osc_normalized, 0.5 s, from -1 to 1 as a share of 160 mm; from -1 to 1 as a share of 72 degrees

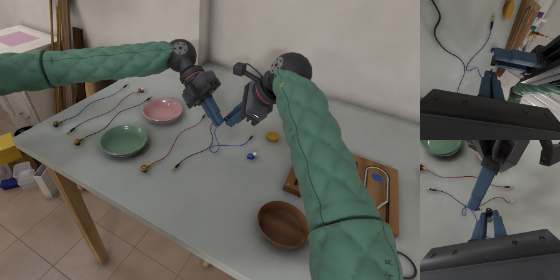R 934 107 72, -13 56 -82, 81 53 23, 15. L 894 123 78, -11 -83 -55, 11 -56 82, 3. Camera 468 -225 484, 57 50 -66, 69 -72 6

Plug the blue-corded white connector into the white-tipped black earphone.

[0.004, 0.000, 0.001, 0.000, 0.000, 0.000, 1.00, 0.050, 0.018, -0.008, 0.006, 0.002, -0.018, 1.00]
